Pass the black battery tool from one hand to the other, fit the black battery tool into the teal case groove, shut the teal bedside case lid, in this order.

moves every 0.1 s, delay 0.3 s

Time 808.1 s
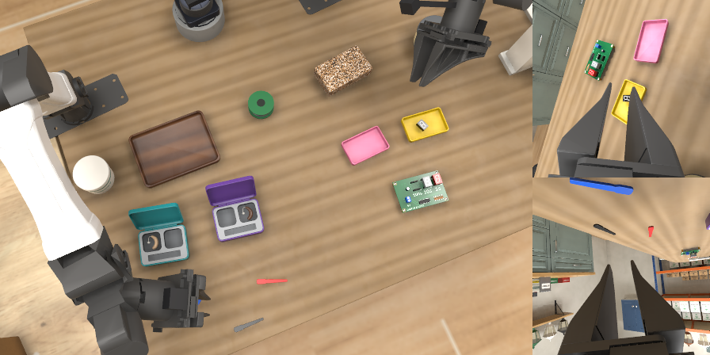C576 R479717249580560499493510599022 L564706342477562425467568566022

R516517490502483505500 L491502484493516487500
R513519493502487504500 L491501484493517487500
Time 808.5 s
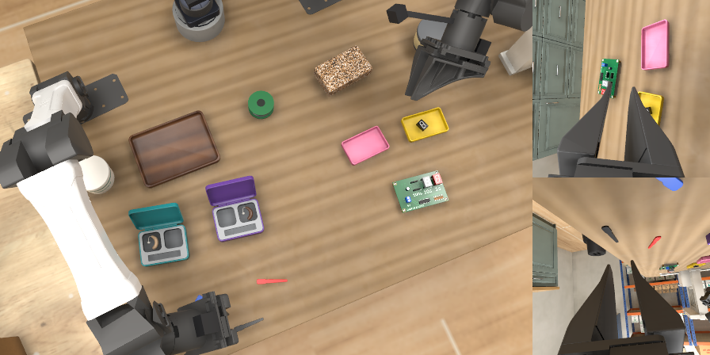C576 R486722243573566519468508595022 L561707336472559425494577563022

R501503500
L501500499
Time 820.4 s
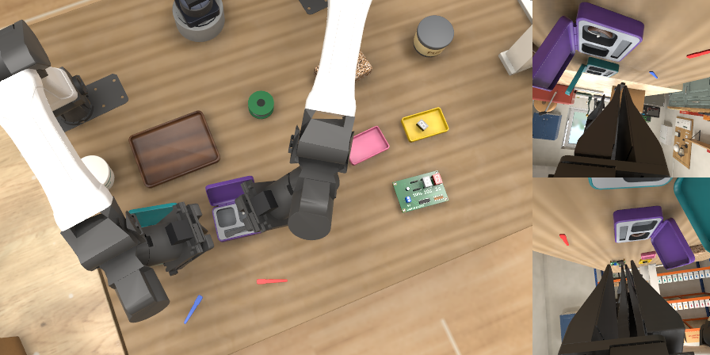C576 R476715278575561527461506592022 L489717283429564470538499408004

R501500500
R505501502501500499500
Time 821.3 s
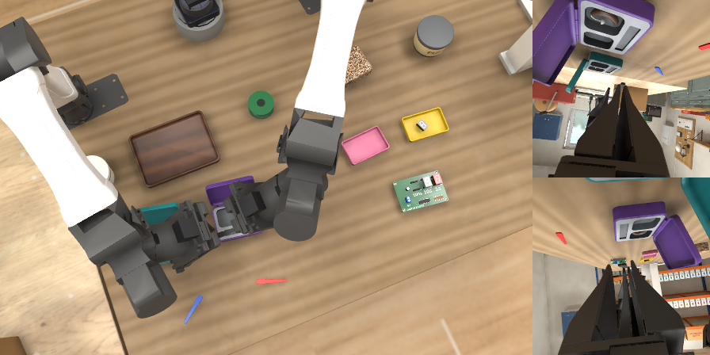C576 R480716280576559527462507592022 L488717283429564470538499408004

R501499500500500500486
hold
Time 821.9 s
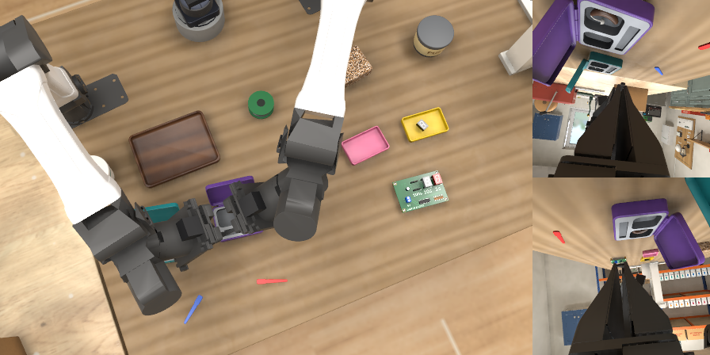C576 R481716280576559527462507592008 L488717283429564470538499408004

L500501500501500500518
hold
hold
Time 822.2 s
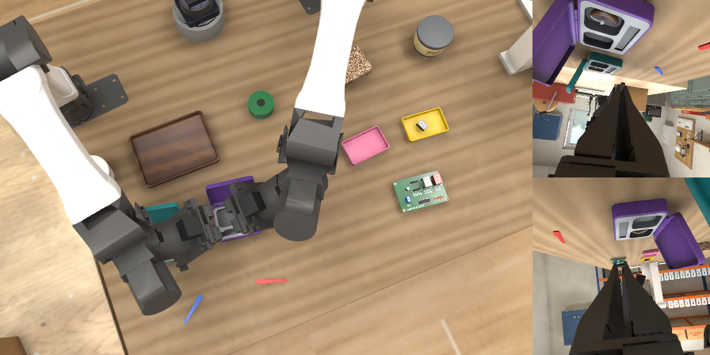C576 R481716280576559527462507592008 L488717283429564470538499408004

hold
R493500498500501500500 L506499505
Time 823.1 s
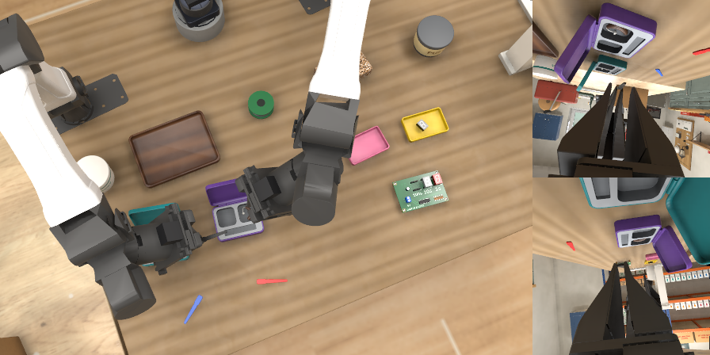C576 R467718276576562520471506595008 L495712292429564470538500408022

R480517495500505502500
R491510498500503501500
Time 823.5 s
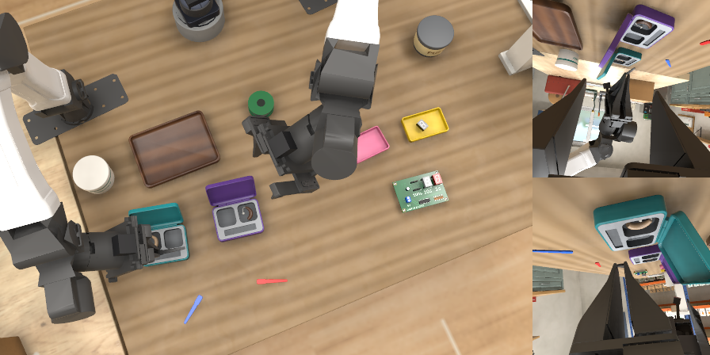C576 R451723272575566509483505598008 L499704303429563470538499408075

hold
R499504498501500500500
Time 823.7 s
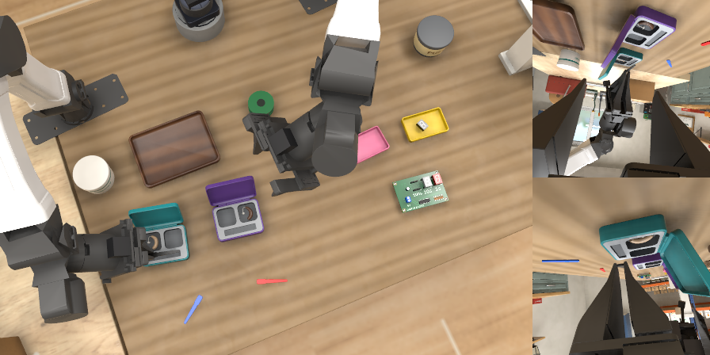C576 R450725272575566508485505599008 L499704303429564470538499408075

R499508497502501499500
R500509498
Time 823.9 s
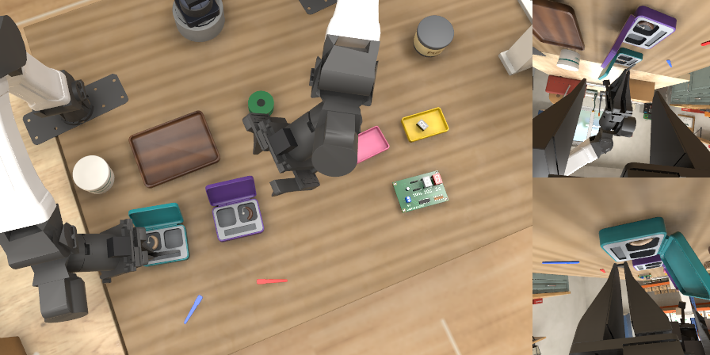C576 R450725272575566508485505599008 L499704303429564470538499408075

R501506499
R502504500
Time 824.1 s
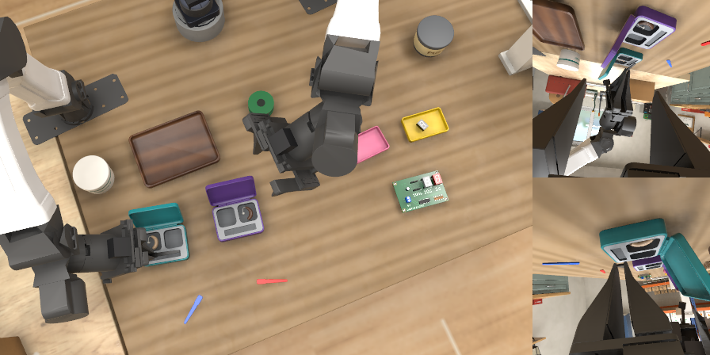C576 R450726272575566509485503599008 L499704303429564470538499408075

hold
hold
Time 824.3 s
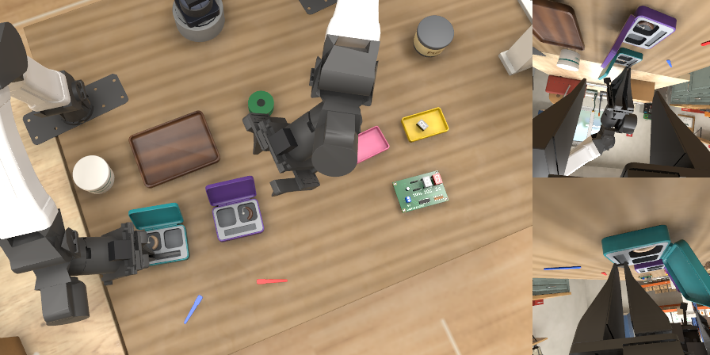C576 R450728271575565509486503599008 L499704303429564470538499408075

hold
R500502500
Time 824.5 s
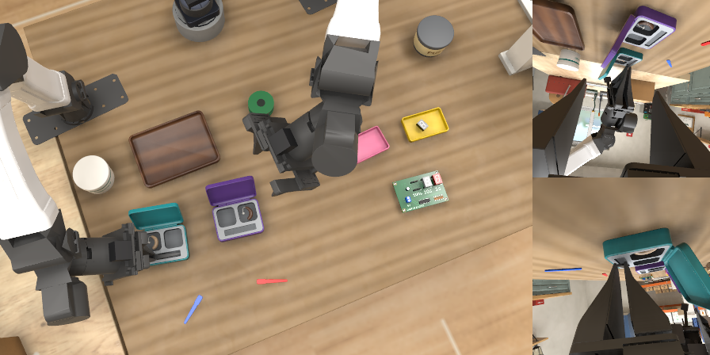C576 R450728271575565509486503599008 L499704303429564470538499408075

R500502501500500500505
hold
hold
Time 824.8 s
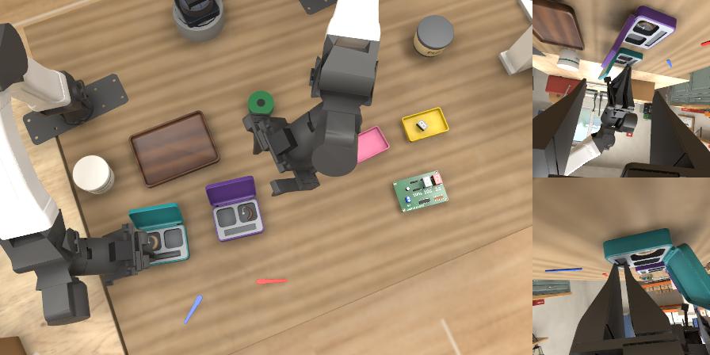C576 R450728271575565509486503599008 L499704303429564470538499408075

hold
R500499500
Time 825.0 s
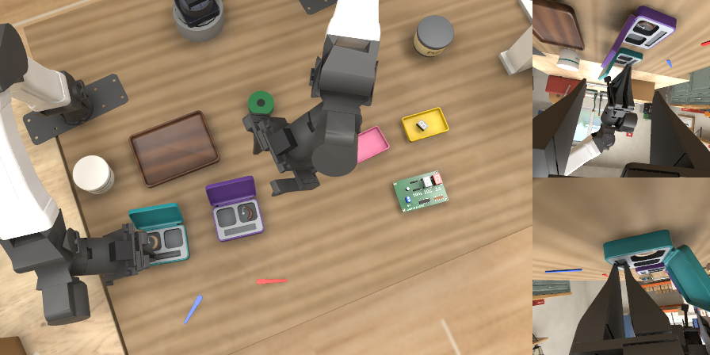C576 R450728271575565509486504599013 L499704303429564470538499408075

R500487500
R500476500
R500479500
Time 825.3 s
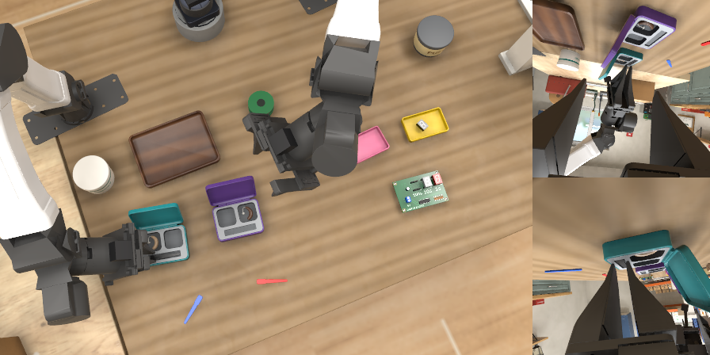C576 R450728271575565509486504599013 L499704303429564470538499408075

R500489500
hold
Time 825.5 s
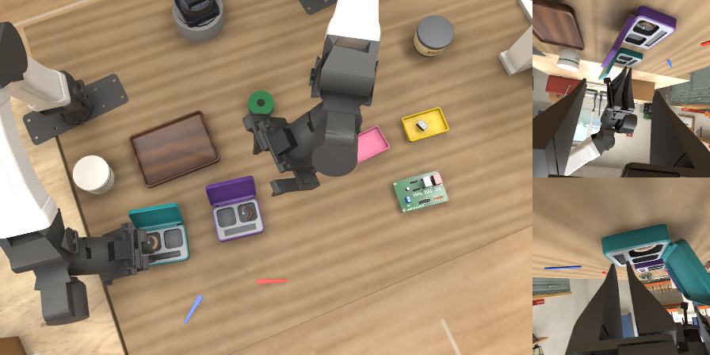C576 R450724271575565509486504599013 L499704303429564470538499408075

hold
R499483504493498498500
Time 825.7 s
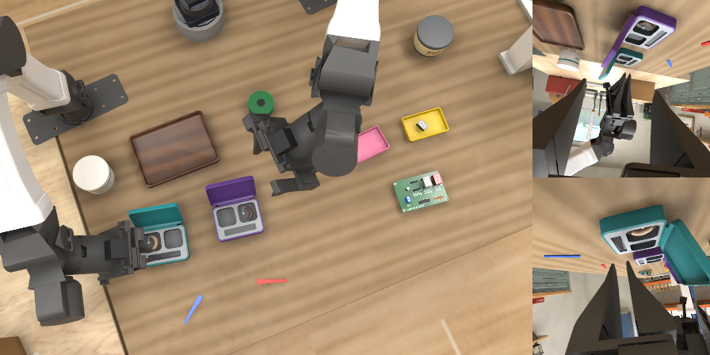C576 R450722271575565509486503599013 L499704303429564470538499408075

R499468510486497497500
R499464522482495495500
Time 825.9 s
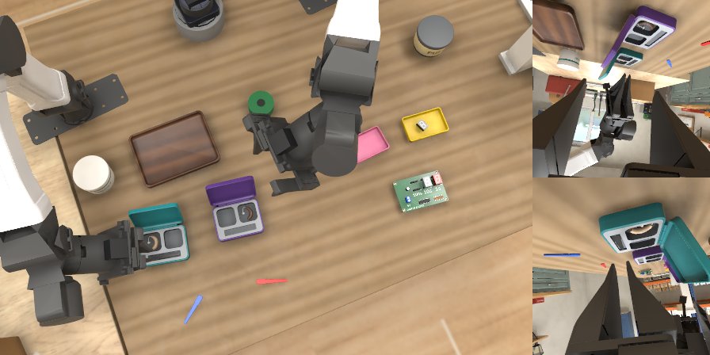C576 R450722271575565509486503599013 L499704303429564470538499408075

R499472532482495495500
R500482540481495495500
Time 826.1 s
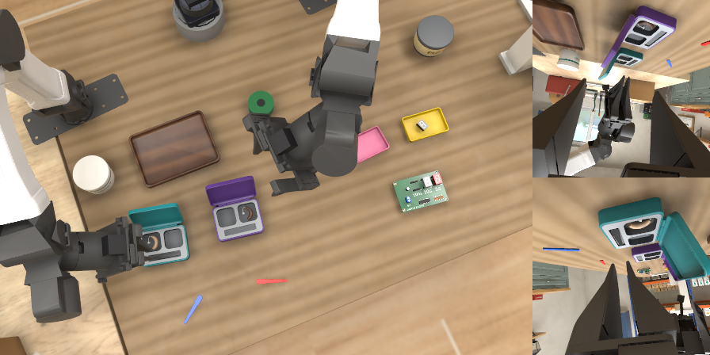C576 R450716273576564505484512598013 L499704303429564470538499408075

R500493543481496495500
R500504543481496495500
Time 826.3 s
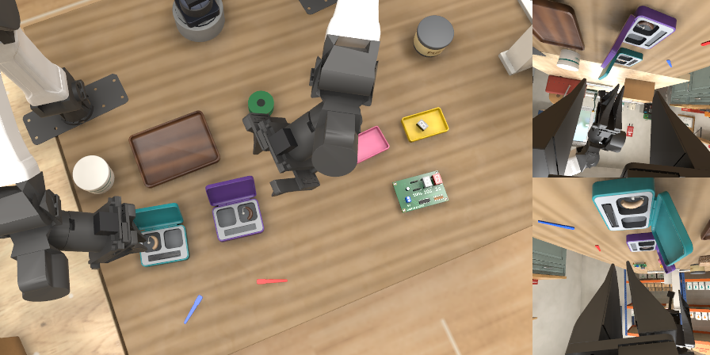C576 R450710278578562500481524595013 L499704303429564470538499408075

R500514540481496496500
R501523526485496497500
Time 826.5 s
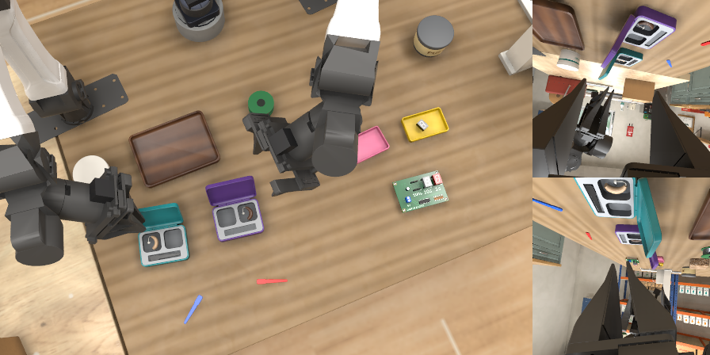C576 R450708287580559495480536591013 L499704303429564470538499408075

R501528511489497497500
R503519493493499498500
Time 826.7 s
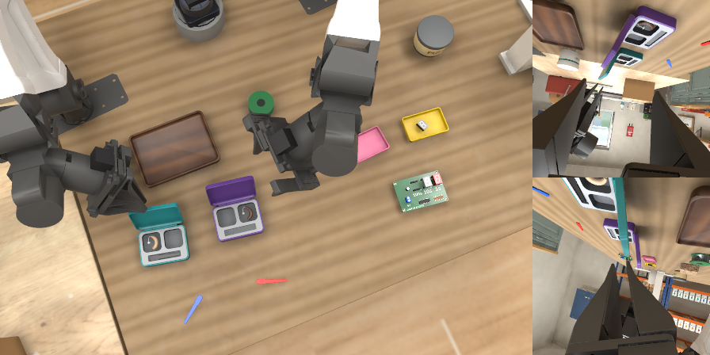C576 R450711296583555489478550584013 L499704303429564470538499408075

R505508482
R505502476
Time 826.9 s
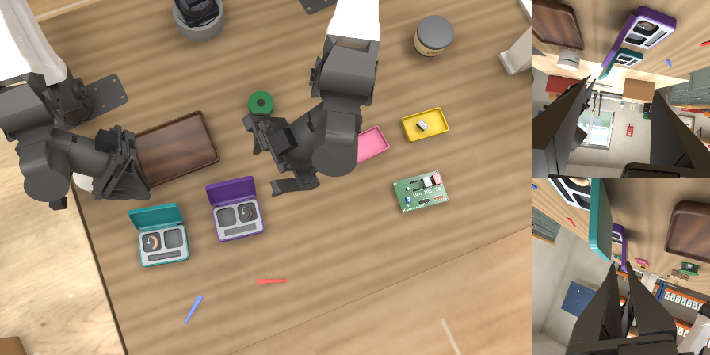C576 R450715298584553488477554581013 L499704303429564470538499408075

R505502476
R506504475
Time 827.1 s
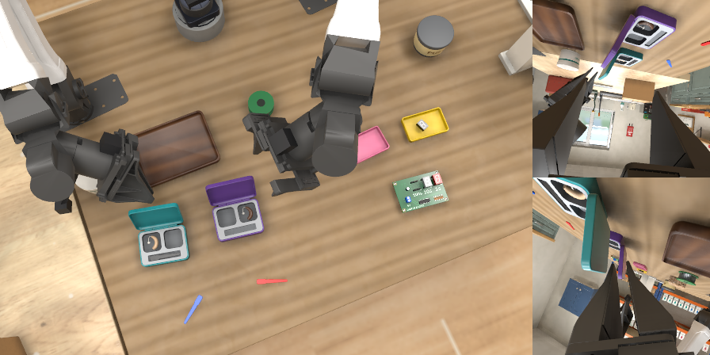C576 R451717295584552486478556579013 L499704303429564470538499408075

R506505474
R506507475
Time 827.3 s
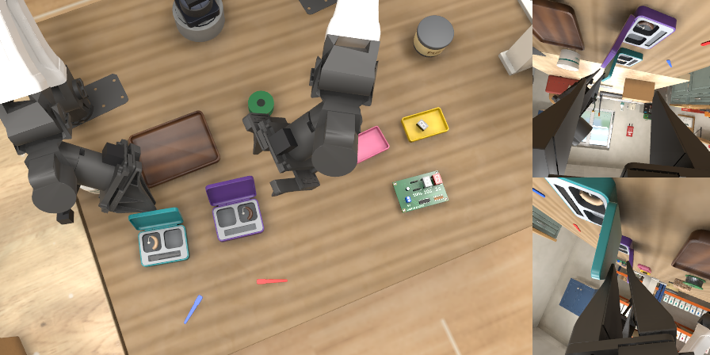C576 R452718289584552486478557579013 L499704303429564470538499408075

R505508476
R504510477
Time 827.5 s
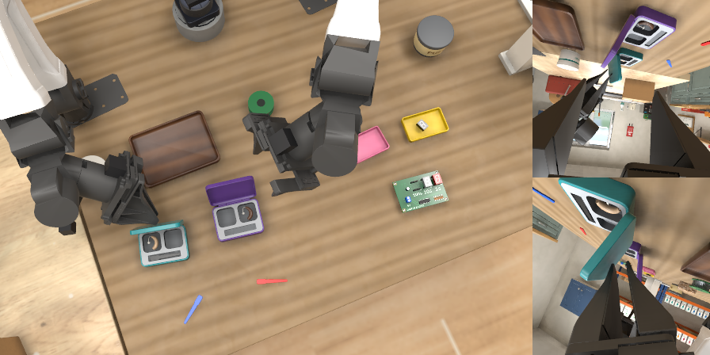C576 R453719285584552486478557579013 L499704303429564470538499408075

R503511479
R502512484
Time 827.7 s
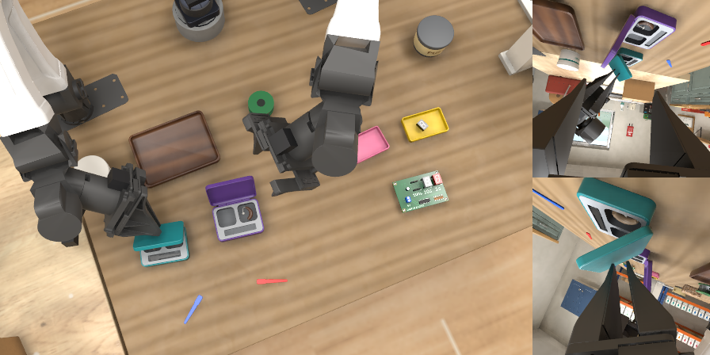C576 R454721280584552486478557579013 L499704303429564470538499408075

R501510491
R501508496
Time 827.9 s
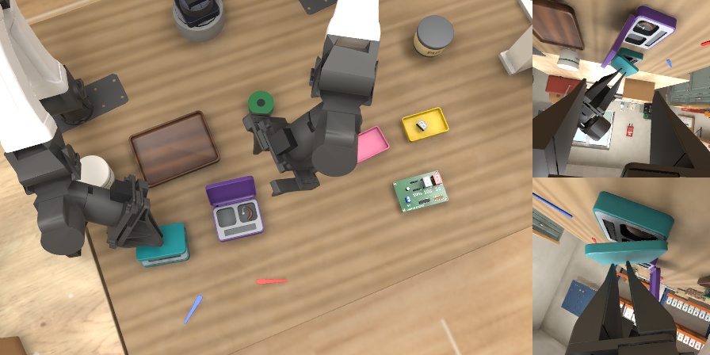C576 R455722277584552486478557579013 L499704303429564470538499408075

R500506499
hold
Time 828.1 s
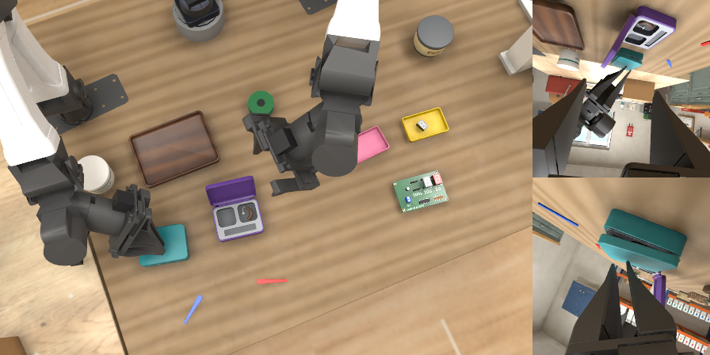C576 R455724274584552486478557579013 L499704303429564470538499408075

R498506503
hold
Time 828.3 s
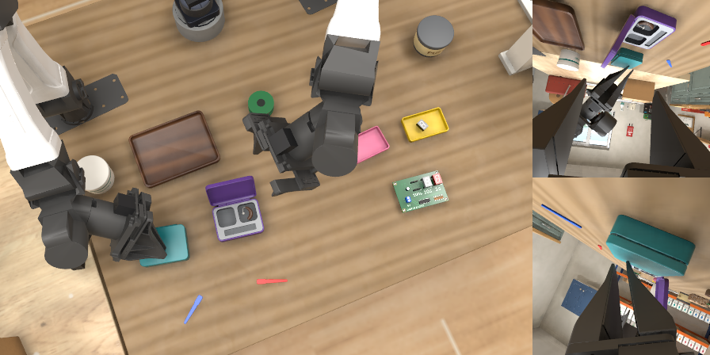C576 R455724273585551486478559578013 L499704303429564470538499408075

hold
R495488504
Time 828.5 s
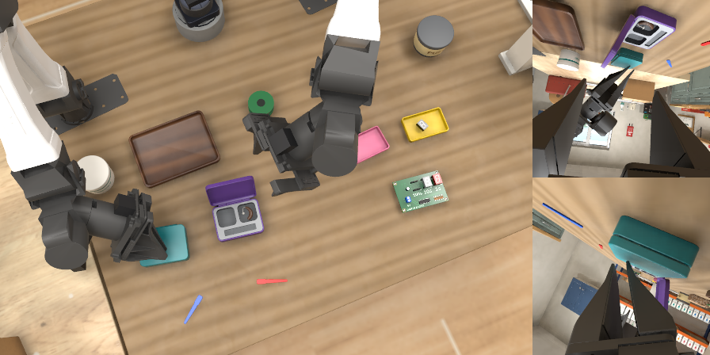C576 R456724273585551486478559578013 L499704303429564470538499408075

R492470504503501502537
R488458503
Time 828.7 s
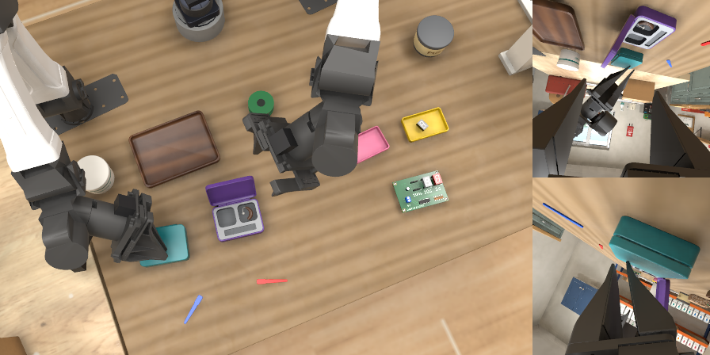C576 R456724273585551486478559578013 L499704303429564470538499408075

R484456504501501501540
R479457505500500501526
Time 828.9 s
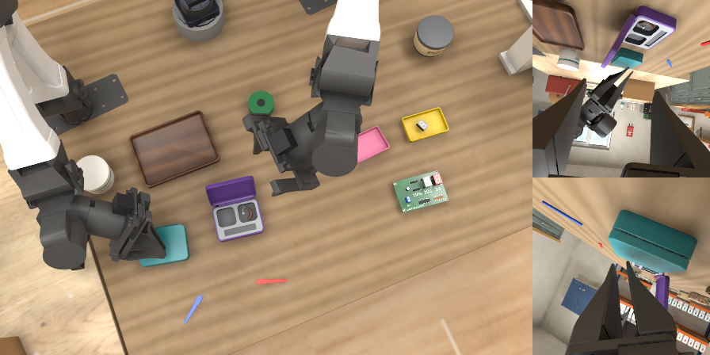C576 R454719274584552486478557579029 L499704303429564470538499408075

R477461505500500500500
R484475503
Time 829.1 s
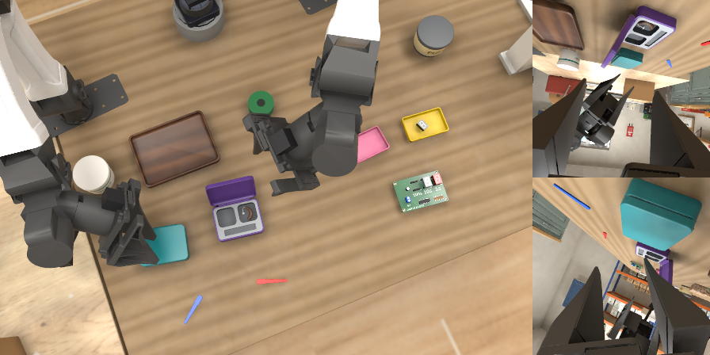C576 R452711274584553486478557579069 L499704303429564470538499408075

R493488502
hold
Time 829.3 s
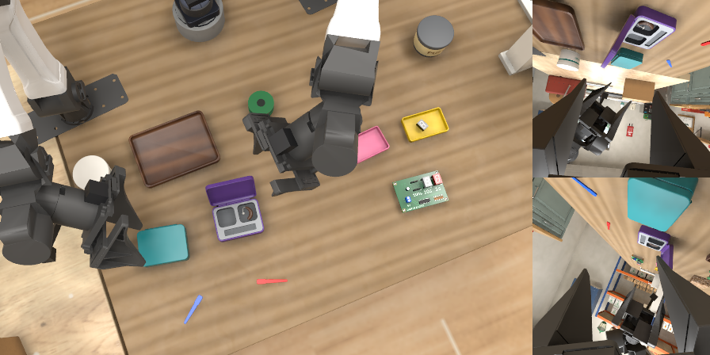C576 R446702275584553486477557579075 L499704303429564470538499408075

hold
hold
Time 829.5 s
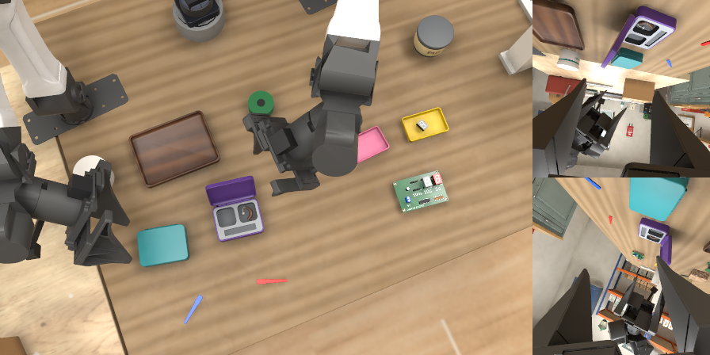C576 R445701276584553486478556579075 L499704303429564470538499408075

hold
hold
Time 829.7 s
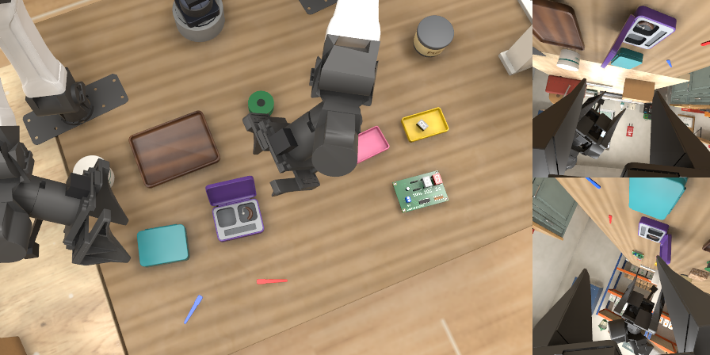C576 R445701276584553486478556580075 L499704303429564470538499408075

hold
hold
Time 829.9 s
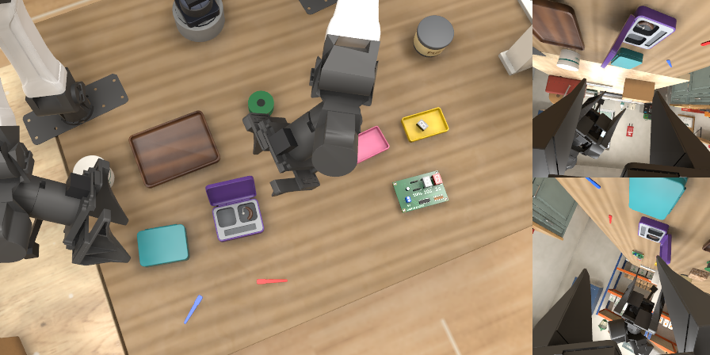C576 R445701276584553486478556580075 L499704303429564470538499408075

hold
hold
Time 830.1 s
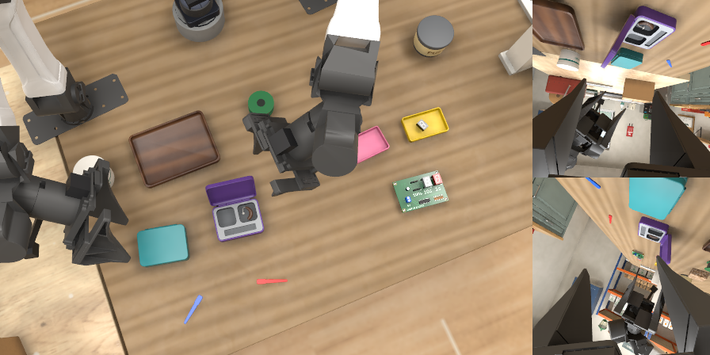C576 R445701276584553486478556580075 L499704303429564470538499408075

hold
hold
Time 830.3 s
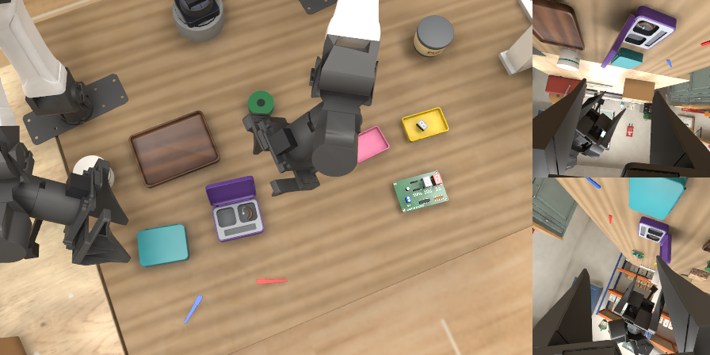C576 R445701276584553486478556580075 L499704303429564470538499408075

done
